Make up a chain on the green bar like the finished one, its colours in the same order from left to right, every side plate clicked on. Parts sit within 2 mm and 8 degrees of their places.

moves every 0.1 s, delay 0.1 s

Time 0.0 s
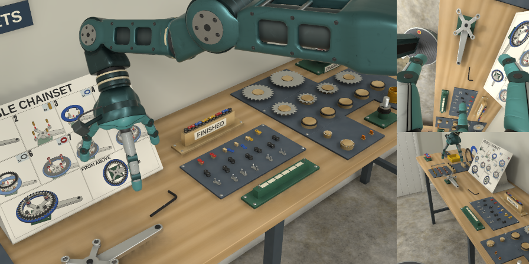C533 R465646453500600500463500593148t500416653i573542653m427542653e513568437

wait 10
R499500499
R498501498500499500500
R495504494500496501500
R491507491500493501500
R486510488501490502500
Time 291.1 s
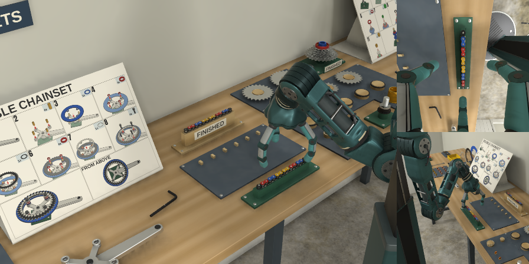C533 R551681504500600500516500401106t500439653i553531653m447531653e605662470

done
